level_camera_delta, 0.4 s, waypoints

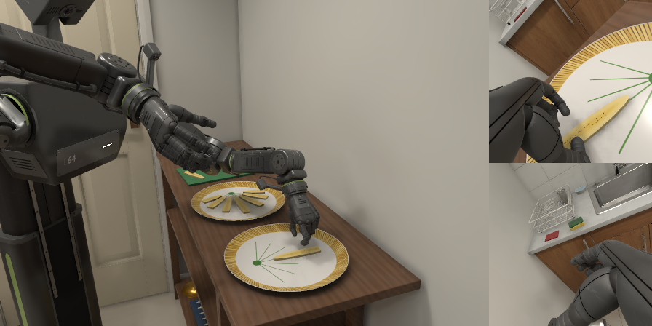R -60 174 618, 89 43 17, 6 25 -97, 81, tips 13 -10 103, 18 89 104, 3 90 105, -11 90 102, -24 88 86. L 119 520 879, 0 100 0, -33 0 95, 19, tips 14 -17 91, 14 -60 92, 5 -37 56, -8 -35 50, -18 -34 44. Base. Camera 1379, -1 33 94, 100 3 0

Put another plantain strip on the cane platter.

R500500501500500500500 L489488627486459479507t499505500i499494499m500501507r500501505l501502504 B500500500
